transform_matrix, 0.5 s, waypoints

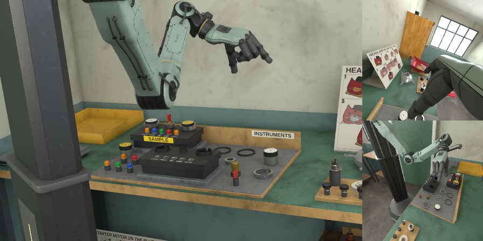R 636 222 348, 40 -15 -90, 35 -89 30, 81, tips 20 -13 147, 20 120 150, 8 54 95, -14 48 83. Base. Camera -476 -1279 747, 47 83 -29, 85 -51 -9
matrix: 0.845 0.352 0.401 0.636 0.439 -0.887 -0.145 0.222 0.305 0.299 -0.904 0.348; gripper: 0.081; thumb: 0.020 -0.013 0.147; index: 0.020 0.120 0.150; middle: 0.008 0.054 0.095; ring: -0.014 0.048 0.083
base: 0.000 0.000 0.000

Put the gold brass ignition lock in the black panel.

matrix: 0.796 0.458 0.397 0.623 0.543 -0.829 -0.132 0.219 0.269 0.321 -0.908 0.343; gripper: 0.069; thumb: 0.020 -0.004 0.149; index: 0.020 0.112 0.150; middle: 0.007 0.052 0.089; ring: -0.014 0.048 0.080
